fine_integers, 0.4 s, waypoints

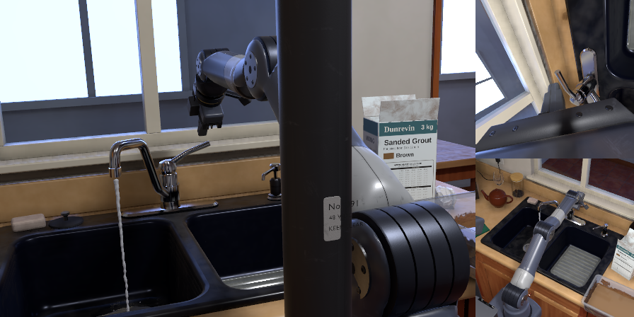R 859 35 1127, 69 1 -73, -73 -2 -69, 0. Camera -403 313 1323, 94 -27 -21, -29 -96 -4
85892,3491,112667,-17995,17509,-7032,0

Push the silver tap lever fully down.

86449,3521,112539,-17800,17449,-7079,0
